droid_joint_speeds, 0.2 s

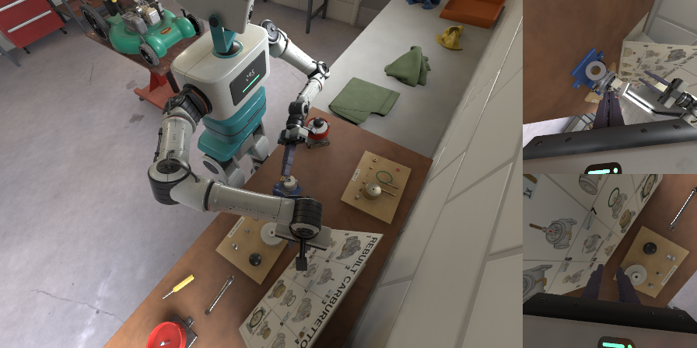R joints 115 46 -121 73 -70 84 -84, 545 -360 142, 0 0 -100, -96 -27 0, 32. L joints 43 31 -74 124 30 -34 151, 369 -137 99, 30 -89 -35, 69 -5 72, 1. Torso joints 396. Base. Camera 590 -533 864, -33 39 -86, 83 55 -7

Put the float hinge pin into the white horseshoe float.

[0.00, 0.00, 0.00, 0.00, 0.00, 0.00, 0.00, 0.75, 0.03, 0.00, -0.02, -0.01, 0.03, 0.00, -0.01, 0.90, 0.000, 0.000, 0.000, 0.00]
